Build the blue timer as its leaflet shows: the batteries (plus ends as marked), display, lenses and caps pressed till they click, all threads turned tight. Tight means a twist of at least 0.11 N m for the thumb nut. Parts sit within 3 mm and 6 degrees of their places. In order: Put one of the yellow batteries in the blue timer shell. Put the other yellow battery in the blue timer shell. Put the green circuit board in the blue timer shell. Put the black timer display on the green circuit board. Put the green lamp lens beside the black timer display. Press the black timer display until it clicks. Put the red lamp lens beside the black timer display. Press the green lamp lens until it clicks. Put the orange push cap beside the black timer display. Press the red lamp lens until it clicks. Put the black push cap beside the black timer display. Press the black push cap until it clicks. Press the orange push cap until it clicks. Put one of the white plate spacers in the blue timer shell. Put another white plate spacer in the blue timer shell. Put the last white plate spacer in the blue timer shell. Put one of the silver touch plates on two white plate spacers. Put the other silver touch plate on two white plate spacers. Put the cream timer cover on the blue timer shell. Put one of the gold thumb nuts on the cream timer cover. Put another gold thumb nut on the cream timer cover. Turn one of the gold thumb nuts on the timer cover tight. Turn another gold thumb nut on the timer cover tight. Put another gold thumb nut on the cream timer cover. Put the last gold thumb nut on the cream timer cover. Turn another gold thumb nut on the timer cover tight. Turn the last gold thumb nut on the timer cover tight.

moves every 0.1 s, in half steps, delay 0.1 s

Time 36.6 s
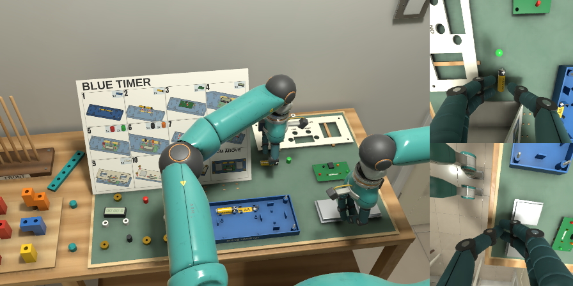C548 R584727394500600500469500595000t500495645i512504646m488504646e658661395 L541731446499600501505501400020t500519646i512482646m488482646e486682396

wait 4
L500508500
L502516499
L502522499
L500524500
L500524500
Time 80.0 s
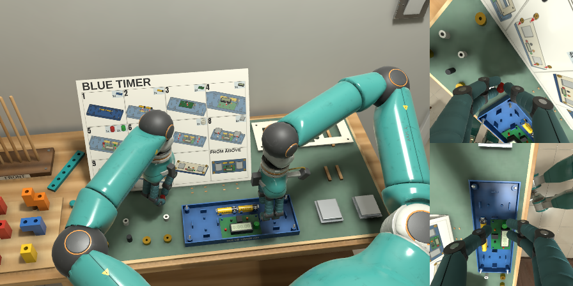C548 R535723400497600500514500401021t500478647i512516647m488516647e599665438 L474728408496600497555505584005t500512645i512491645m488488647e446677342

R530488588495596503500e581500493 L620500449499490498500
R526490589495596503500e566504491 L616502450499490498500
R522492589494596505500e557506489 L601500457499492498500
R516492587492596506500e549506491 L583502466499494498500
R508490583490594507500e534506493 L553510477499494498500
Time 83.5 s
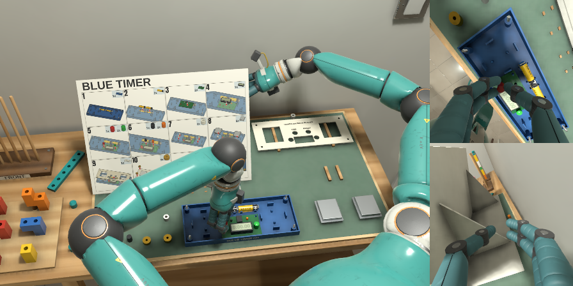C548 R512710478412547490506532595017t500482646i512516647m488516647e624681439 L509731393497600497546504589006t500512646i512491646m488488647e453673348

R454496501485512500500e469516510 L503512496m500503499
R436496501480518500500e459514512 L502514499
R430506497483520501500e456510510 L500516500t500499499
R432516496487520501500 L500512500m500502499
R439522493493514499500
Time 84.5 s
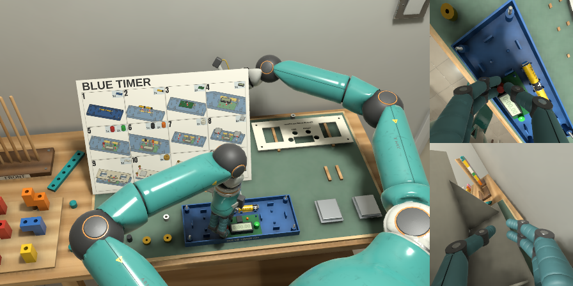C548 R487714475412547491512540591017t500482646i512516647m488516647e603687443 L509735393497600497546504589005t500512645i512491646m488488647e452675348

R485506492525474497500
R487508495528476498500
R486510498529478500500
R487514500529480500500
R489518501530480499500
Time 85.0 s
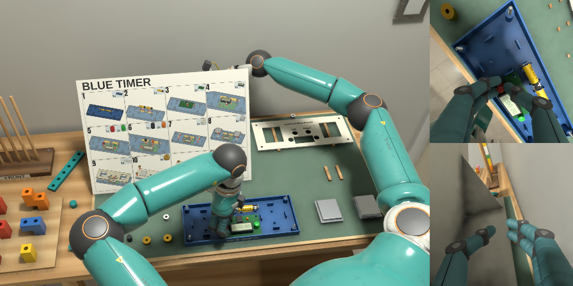C548 R483716474417553483490516598017t500482646i512516647m488516647e595689443 L509735393497600497546504589005t500512645i512492646m488489647e452675348

R492518502531480501500
R492522502529480502500
R491524504529480502500
R490526502530480499500
R491530504530482497500e483500497
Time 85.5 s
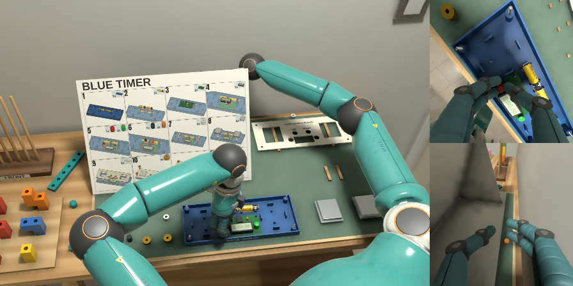C548 R480722474420557483471487595017t500482646i512516647m488516647e590692443 L509735393497600497546504589005t500512645i512492646m488489647e452675348

R492536506531484495500
R493540508530488493500
R493536510523494493500
R494528507515498493500
R497516504
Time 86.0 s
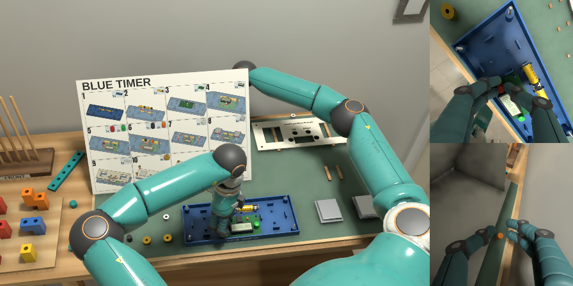C548 R479732476425565489459466585017t500482646i512516647m488516647e585693442 L509735393497600497546504589005t500512645i512492646m488489647e452675348

hold
hold
hold
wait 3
R497506504501502497500t500502499i500498499m500497499 L500500500t500499500m500502499
R494514505501504493500t500505499i500496499m500496499 L500498500t500501500m500501500
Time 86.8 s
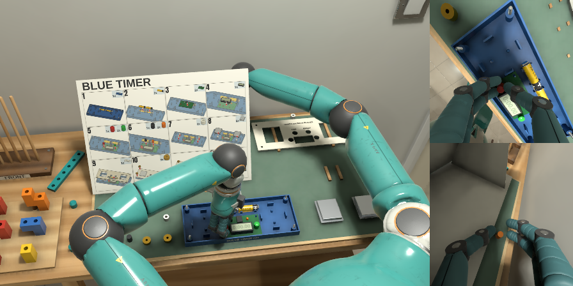C548 R478733477426566490458466584017t500482646i512516647m488516647e584694442 L509735393497600497546504589005t500512645i512492646m488489647e452675348

R495516503t500501500i500499500m500498500 Lt500502500i500498500m500498500
R497514499t500503499i500498499m500497499 L500496500t500503500i500497500m500497500
R500514500t500499501i500501501m500502501 L500488500t500503500i500496500m500496500
R500514500m500502500 L499480498
R500512500 L497480493498500501500t500501500i500496501
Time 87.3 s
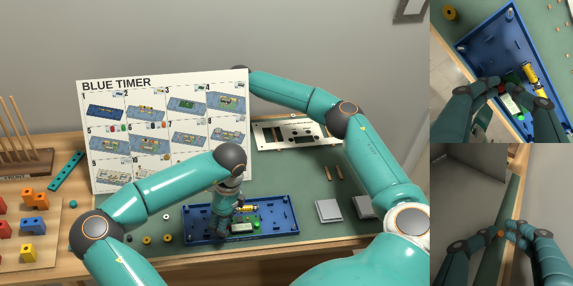C548 R478737477428568492459467585011t500485645i512514646m488513646e582695441 L509734393497600497546504589010t500515645i512489646m488486647e453675348

R500510500m500501500 L497484488
L496490482496500502500i500497501
L495496480
L497500488498500501500
hold
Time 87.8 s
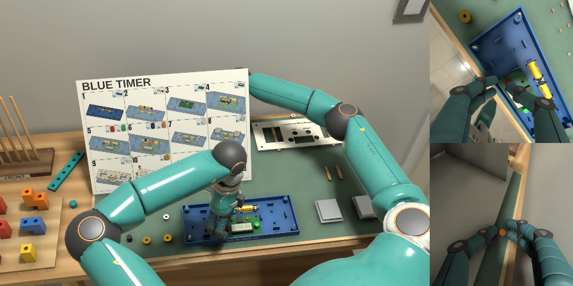C548 R478739477427568492459467585014t500484646i512515647m488515647e582696441 L508730389496600495546507589014t500516645i512485647m488484647e451673347

L500500500
hold
Rt500499500
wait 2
R499502503t500501500i500498500m500499500 L503504501
R500502504t500504499i500496499m500497499 L504506500
L503510501
Rt500504499i500497499m500497499 L501512502
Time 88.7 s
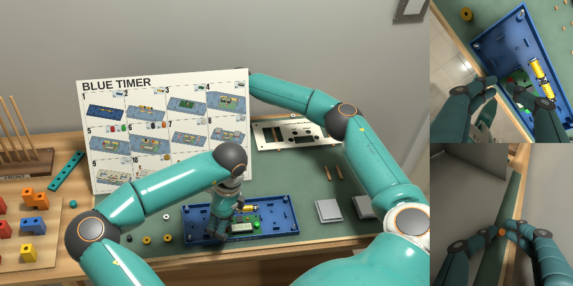C548 R478739477428568492459467585012t500485645i512514647m488515647e582696441 L509730388496600494546507589014t500516645i512485647m488484647e452673347

Ri500498499m500497499 L502514499t500501500
Rt500499500i500500501m500501500 L502518499t500502501
Rt500502500i500498500m500498500 L502524499t500503502
L501526497t500505503
Ri500498499 L500524496496500500500t500507504
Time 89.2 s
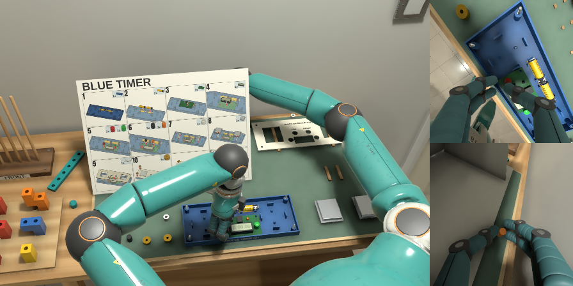C548 R478739478428568492459467585007t500488645i512511646m488513646e582696441 L509732389496600496546506589010t500512643i512485647m488484647e452674347

Rt500503499i500498499m500497499 Lt500509504
Ri500498499m500496499 Lt500510505
L499524494t500511505
Lt500512506
Lt500513506
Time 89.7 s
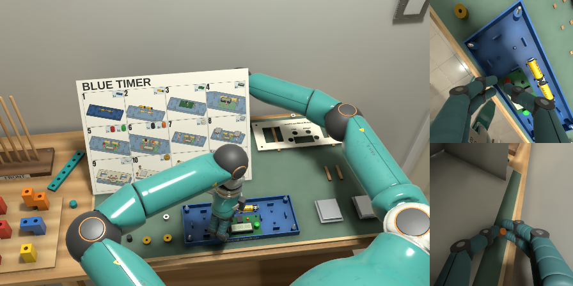C548 R478739478428568492459467585004t500489645i512508645m488512646e582696441 L509732389496600496546505589010t500512643i512485647m488484647e452674347

L499522494t500514506i500499500
R500488500 L497512495t500515506
R502474499499498503500 L497500493t500516506
R506458495495498509500 L494490496
R509446491487500510500 L487484500t500512503
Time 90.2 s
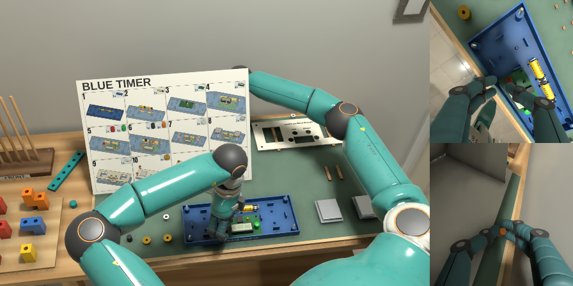C548 R478736477427568491459467585004t500489645i512508645m488512646e583695441 L509731388496600495546506589016t500517646i512484647m488484647e451673347

R513440490470510512500e524482504 L464486499498508501500t500499499
R512440488454522510500 L441494497500518500500t500491497
R513450490447530505500 L414500496501530497500t500490497
R515460493445534501500 L395502496501538497500
R517464499445536501500 L386502496502542499500
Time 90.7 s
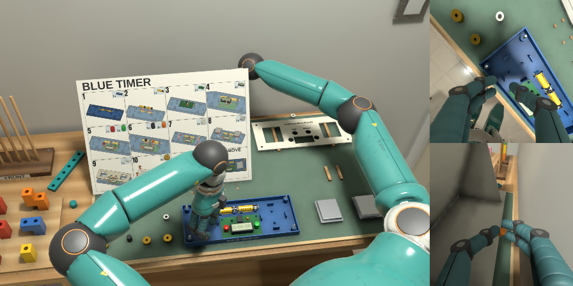C548 R481721474419557483474492596004t500489645i512508645m488512646e590691443 L496729388496600495557507582019t500520647i512484647m488484647e445674339

R521470501447536500500 L385500494502544499500t500499499
R523482507450540501500 L385500494502544499500t500499499
R526490512456544505500e555482501 L387500495502542499500e472504440
R535492514468542506500 L405502496502536499500
R547486516478532506500 L428504496503528501500
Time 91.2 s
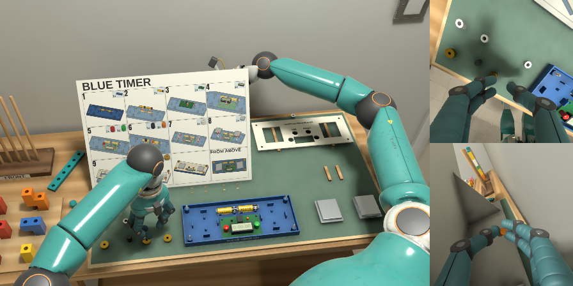C548 R486714476413548490511538592004t500489645i512508645m488512646e602687443 L464729387497600497585504553016t500517646i512484647m488484647e434677321

R563478512493508503500 L454512497501518502500
R577476508507486501500 L478518499500508500500
R587486506520476500500 L492514502500504500500
R594504503528472498500
R600516497538468496500
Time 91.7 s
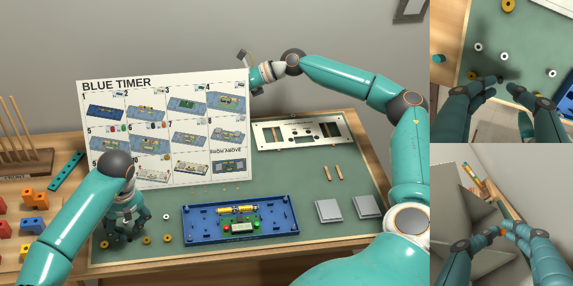C548 R505709479411545493514540591004t500489645i512508645m488512646e619685441 L453732386497600499592504540016t500517645i512484647m488484647e432679316

R600522493544466495500e568492475
R596526484549462491500
R587528475550460488500
R575534458546458490500
R563540442542456491500
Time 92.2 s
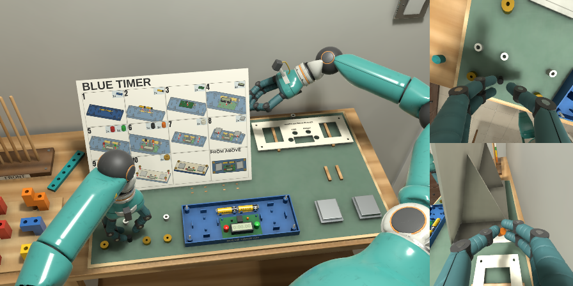C548 R531715475418556485483500598004t500489645i512508645m488512646e636683435 L453732386496600499592504540016t500517645i512484647m488484647e432679316

R551544425537456494500
R540542415529460495500
R531536406522464496500
R524530405519468498500
R518534416515476500500
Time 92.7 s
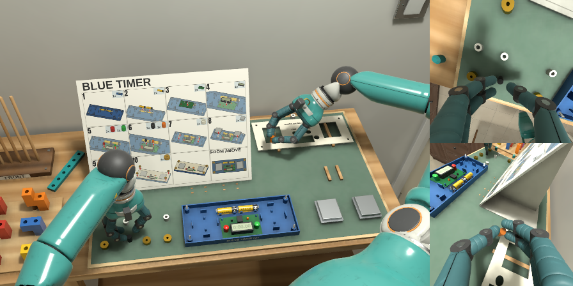C548 R545726453429566476447473580004t500489645i512508645m488512646e648678427 L453732386496600499592504540016t500517645i512484647m488484647e432679316

R513538434509484500500
R506536462
R502528486
R499516498
hold
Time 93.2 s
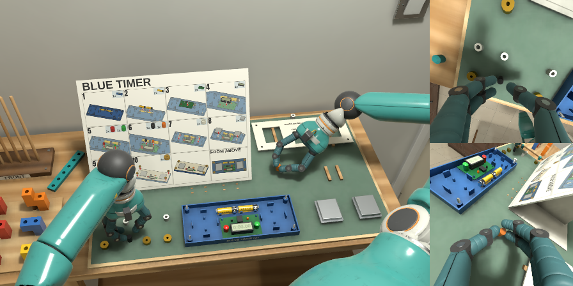C548 R548735438433568472437467570004t500489645i512508645m488512646e652676423 L453732386496600499592504540016t500517645i512484647m488484647e432679316

R500500500
hold
R500500500
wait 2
R501508497509500505500 L502512499
R503514496516500510500 L502522499
R503514496512500507500 L501526497
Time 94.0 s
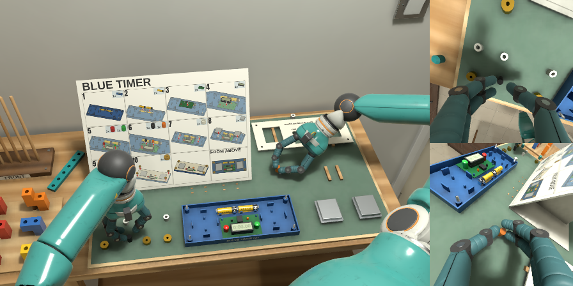C548 R548736438432568474438464570004t500489645i512508645m488512646e653675422 L453733386496600499592504540016t500517645i512484647m488484647e432680316

R502510499 L502524499
R498508501 L500516500
R498504501
hold
hold
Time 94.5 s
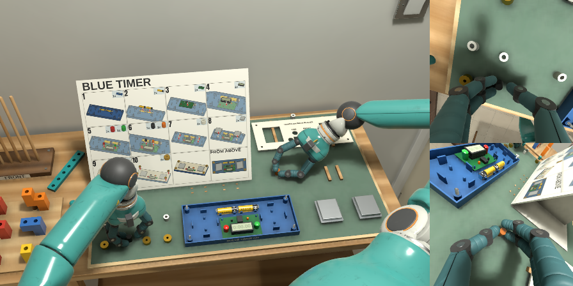C548 R548739438430567477439459567004t500489645i512508645m488512646e653675421 L453737386496600499592504540016t500517645i512484647m488484647e431682316

L500500500
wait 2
R500500500t500501500m500498499 Lt500495500i500505500m500506500
R500502500t500499500m500499500
Rt500498500i500502500m500502500 Lt500495500i500505500m500506500
R500500500t500497500i500503500m500503500 Lt500495500i500506500m500506499
R500490500t500497500i500504500m500504500 Lt500495500i500505500m500506500
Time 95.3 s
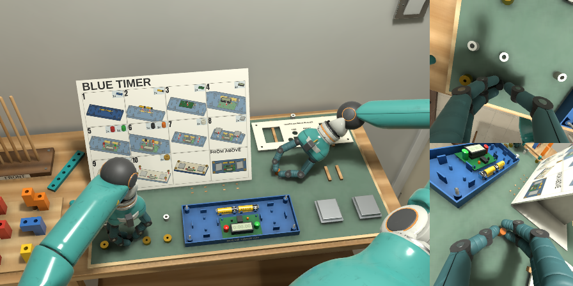C548 R548739438429567477439459567005t500488645i512508645m488513647e653675421 L453737386496600499592504540007t500513645i512488647m488489647e431682316

R500478500500498500500i500504500 Lt500499500i500501500m500503500
R500478500510488498500t500498500i500504501m500501500 Lt500497498i500503498m500502499
R498486501519476493500t500498500i500504501 Lt500496498m500503498
R497490499524468489500 Lt500495498i500505498
R498490501526466486500i500502501 Li500504499m500503499
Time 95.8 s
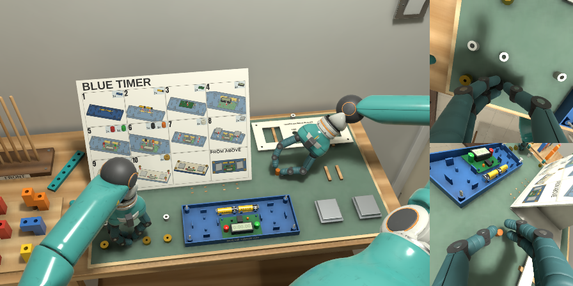C548 R548735438433570476432456558013t500485645i512513646m488516647e653675422 L453737386496600499592504540002t500511645i512490647m488493647e431682316

R498492501529464482500t500499501
R496492502528464480500e466510527
R496492502527464478500e463510528
R496490502527464478500
R499492503527466477500
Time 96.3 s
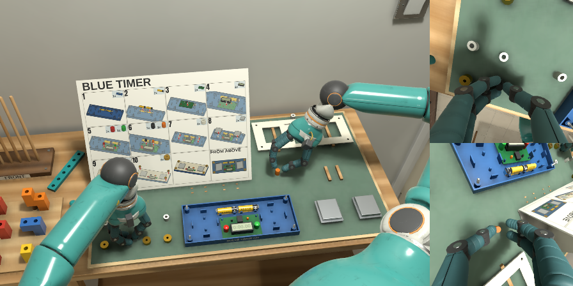C548 R548733438453585476413458524015t500483646i512516647m488516647e645678429 L453738386496600499592504540001t500510645i512491647m488493647e431682316

R497494504526466475500 L500502500502500499500
R496500502525468473500
R496504500526468470500
R496506497526470470500 L500500500
R496506497522474472500
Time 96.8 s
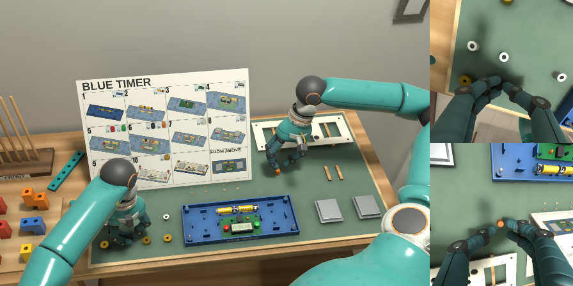C548 R548733439484598490403483481015t500483646i512516647m488516647e631682437 L453737386497600499592503540001t500510645i512491647m488493647e431682316

R497504499514484482500
hold
R502500499
hold
hold
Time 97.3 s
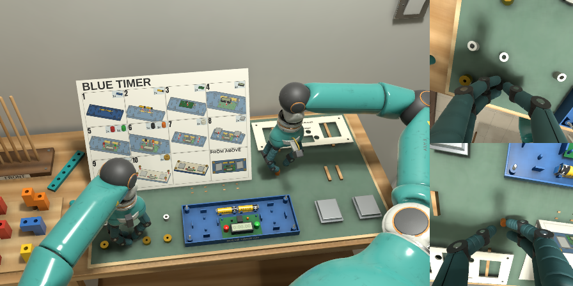C548 R548733439498600500405498468015t500483646i512516647m488516647e623683440 L453737386497600499592503540001t500510645i512491647m488493647e431682316

hold
hold
R501502497511496506500 L500486500
R500502496525492511500 L503470501
R502500495529490511500 L510458502500506500500
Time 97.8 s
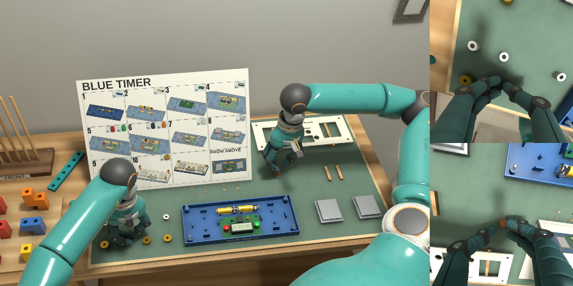C548 R548734439497600503406498467015t500483646i512516647m488516647e624682439 L453736386497600499592503540001t500510645i512491647m488493647e431682316

R503500496527490511500 L522456505500514500500
R502500499517494508500 L549468510498520501500e514480529
L578486516498522501500e518486543
L601496522500526500500e526492556
L613502525500532500500e531500567
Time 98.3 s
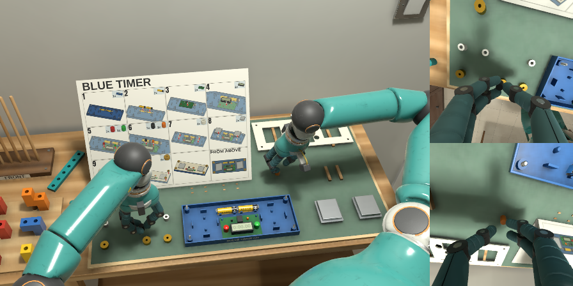C548 R548733439489597521408498460015t500483646i512516647m488516647e629680438 L464727388496600499596504527001t500510645i512491647m488493647e434677322

L619500524500534500500e542496575
L622496525500534500500
L619502524499532498500
L615500524499532498500
L598500521499528498500
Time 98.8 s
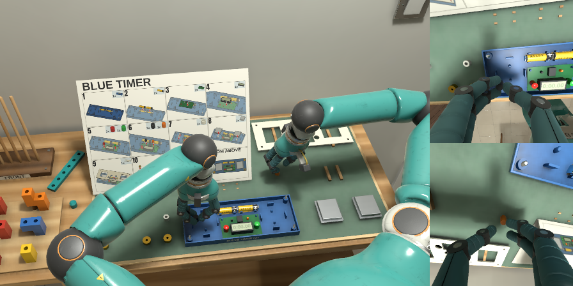C548 R548734439489597521408498460015t500483646i512516647m488516647e629681438 L496728395495600500600505496001t500510645i512491647m488493647e446676342

L578502516499522498500
L549512510502512499500
L524520504502506499500
L510516502
hold
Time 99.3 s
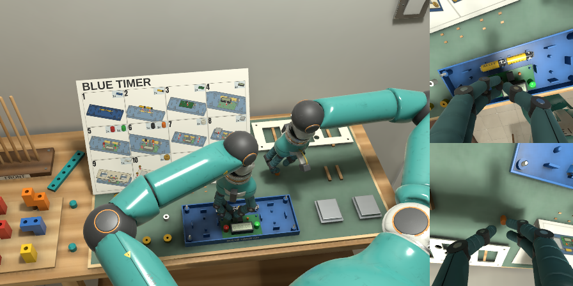C548 R548734439489597521408498460015t500483646i512516647m488516647e629681438 L515730398496600501598504479001t500510645i512491647m488493647e457678353

hold
hold
hold
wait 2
R499510498 L497506499
R499522498 L497514499
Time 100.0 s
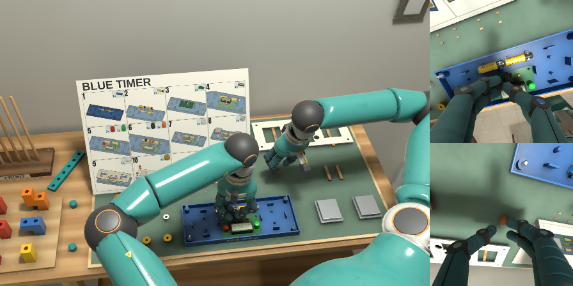C548 R548734439489597521408498460015t500483646i512516647m488516647e629681438 L515731399496600501598504479001t500510645i512491647m488493647e457678354

R497526499 L497516499
R500524500 L500514500
R500514500
hold
hold
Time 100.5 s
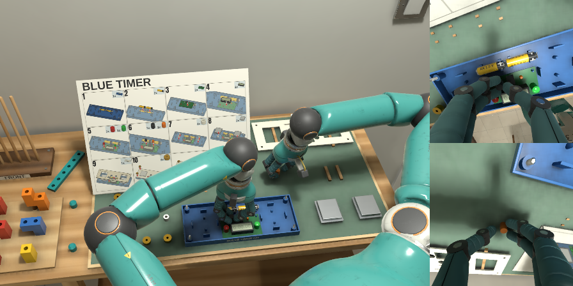C548 R548739438489597521408498460015t500483646i512516647m488516647e628683438 L515734399496600501598504479001t500510645i512491647m488493647e457680354

R500500500
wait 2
Rt500506500i500495500m500495500 Lt500498499i500502499m500501499
L500502500t500501500i500501500m500501500
Rt500506500i500495500m500495500 Lt500502500i500498500m500498500
Rt500506500i500495500m500495500 Lt500503500i500497500m500497500
Rt500506500i500495500m500495500 L500500500500498500500t500504500i500496500m500495500
Rt500501500i500499500m500495500 Lt500507500i500493500m500491500
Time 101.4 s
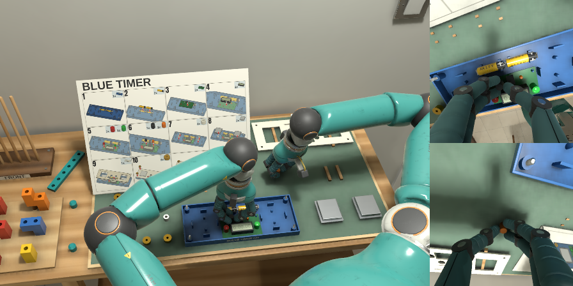C548 R548739438489597521408498460004t500489646i512511647m488511647e628683438 L515734399496600501598504479004t500512645i512489647m488491647e457680354

Rt500504498i500497499m500498499 L500490500t500508500i500493500m500491500
Rt500505497i500496498m500497498 L498480501i500496500m500494500
L490480502501500502500t500501500i500499500m500498500
Rt500507497i500495498m500495498 L484486503502500504500
Rt500506498 L478492504501500506500t500498500m500501500
